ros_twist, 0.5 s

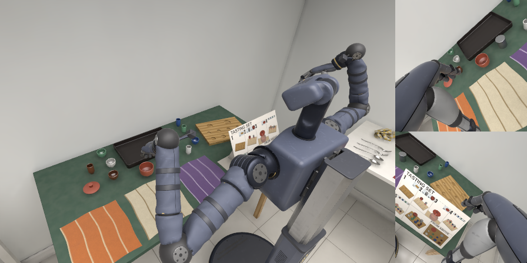R 260 -361 1322, -7 13 -99, 97 25 -3, 96, tips 15 -12 123, 21 106 124, 4 106 125, -13 107 122, -28 104 102. L 327 436 1141, 0 0 -100, -100 0 0, 96, tips 15 12 123, 21 -106 124, 4 -106 125, -13 -107 122, -28 -104 102. Base. Camera -247 687 1760, 65 -48 -59, -55 -83 7

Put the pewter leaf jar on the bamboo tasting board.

right_twist: {linear: {x: -0.002, y: 0.000, z: 0.000}, angular: {x: 0.00, y: 0.00, z: 0.00}}
right_gripper: {position: 0.096}
right_thumb: {thumb_x: 0.000, thumb_y: 0.000, thumb_z: 0.000}
right_index: {index_x: 0.000, index_y: 0.000, index_z: 0.000}
right_middle: {middle_x: 0.000, middle_y: 0.000, middle_z: 0.000}
right_ring: {ring_x: 0.000, ring_y: 0.000, ring_z: 0.000}
right_little: {little_x: 0.000, little_y: 0.000, little_z: 0.000}
left_twist: {linear: {x: 0.000, y: 0.000, z: 0.000}, angular: {x: 0.00, y: 0.00, z: 0.00}}
left_gripper: {position: 0.096}
left_thumb: {thumb_x: 0.000, thumb_y: 0.000, thumb_z: 0.000}
left_index: {index_x: 0.000, index_y: 0.000, index_z: 0.000}
left_middle: {middle_x: 0.000, middle_y: 0.000, middle_z: 0.000}
left_ring: {ring_x: 0.000, ring_y: 0.000, ring_z: 0.000}
left_little: {little_x: 0.000, little_y: 0.000, little_z: 0.000}
cmd_vel: {linear: {x: 0.068, y: -0.002}, angular: {z: -0.138}}
